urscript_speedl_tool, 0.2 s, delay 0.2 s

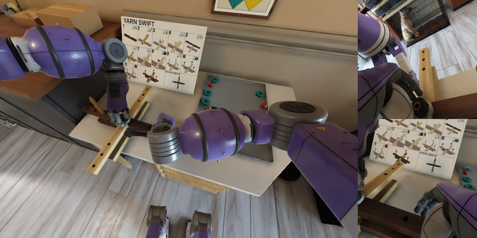R -91 438 241, -40 91 13, 31 0 95, 56, tips 15 11 124, 21 82 125, 4 82 125, -12 83 122. L -216 401 280, -1 100 0, -3 0 100, 40, tips 15 -20 124, 24 -74 125, 6 -74 125, -10 -40 66. Base. Head 7 56. Camera 493, 0 83 56, 100 0 0

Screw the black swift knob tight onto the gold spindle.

speedl(in_tool([-0.020, 0.004, 0.041, 0.00, 0.00, 0.00]), a=5) # right
rq_move(141) # right
set_thumb([0.000, 0.050, 0.000]) # right
set_index([0.000, -0.039, 0.000]) # right
set_middle([0.000, -0.040, 0.000]) # right
set_ring([0.000, -0.040, 0.000]) # right
speedl(in_tool([0.003, 0.003, 0.002, -0.02, 0.03, -2.06]), a=5) # left
rq_move(151) # left
set_thumb([0.000, 0.000, 0.000]) # left
set_index([0.000, 0.000, 0.000]) # left
set_middle([0.000, 0.000, 0.000]) # left
set_ring([0.000, 0.000, 0.000]) # left
set_base([0.000, 0.000, 0.00])
set_head([0.00, 0.00])
